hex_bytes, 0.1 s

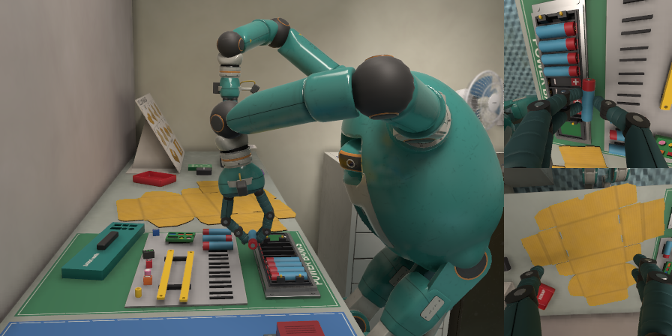R -61 175 1285, 0 100 0, 10 0 -99, 126, tips 0 -75 146, 12 74 147, -12 74 147. L 8 327 859, 21 98 0, -98 21 -1, 13, tips 0 15 146, 12 -15 147, -12 -15 147. Base. Camera 386, 1 22 98, 100 -3 0

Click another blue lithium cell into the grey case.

8008008008008008000008008008008008008008008008007FD7A381583388EA30FF8800800800800800800800800800800800800
